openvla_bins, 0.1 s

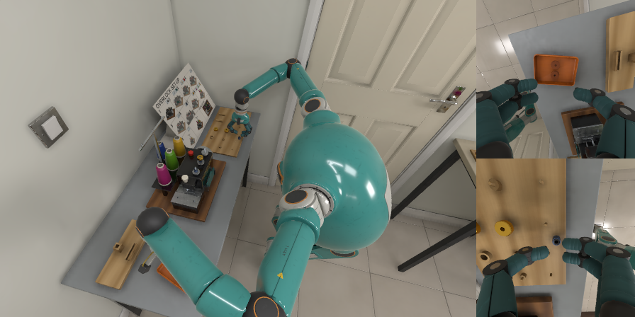R 6 -130 1281, -4 67 74, 97 20 -13, 18, tips 0 -18 129, 12 17 131, -12 17 131. L -205 303 720, -5 66 75, -87 -40 30, 50, tips 0 34 131, 12 -33 132, -12 -33 132. Base. Camera 918, 4 -66 -75

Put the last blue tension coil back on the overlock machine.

128 132 133 129 128 128 37 128 128 128 128 128 128 128 128 128 128 128 128 128 128 128 100 128 128 128 128 128 128 128 128 128 128 128 128
